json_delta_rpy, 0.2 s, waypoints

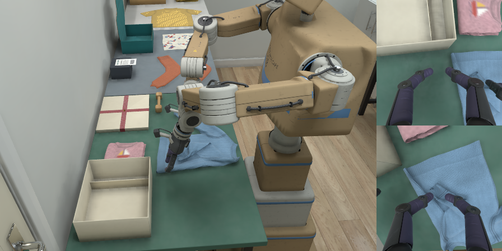R 413 8 873, 19 15 -97, -33 -92 -20, 23, tips 0 -20 146, 0 19 146. L 460 155 897, 34 -5 -94, -2 -100 5, 25, tips 0 21 146, 0 -20 147. Base. Camera 392 987 1694, -1 -80 -60, -100 2 -1

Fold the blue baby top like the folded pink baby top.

{"right": {"position": {"x": 3.9, "y": -38.5, "z": 6.9}, "rotation": {"roll": -2.5, "pitch": -0.7, "yaw": 7.0}, "grip": 0.19, "thumb": {"thumb_x": 0.0, "thumb_y": -0.2, "thumb_z": -0.2}, "index": {"index_x": 0.0, "index_y": 0.2, "index_z": -0.1}}, "left": {"position": {"x": 4.2, "y": -6.2, "z": -1.7}, "rotation": {"roll": 0.2, "pitch": -0.5, "yaw": 0.0}, "grip": 0.20, "thumb": {"thumb_x": 0.0, "thumb_y": 0.2, "thumb_z": -0.2}, "index": {"index_x": 0.0, "index_y": -0.2, "index_z": 0.1}}}
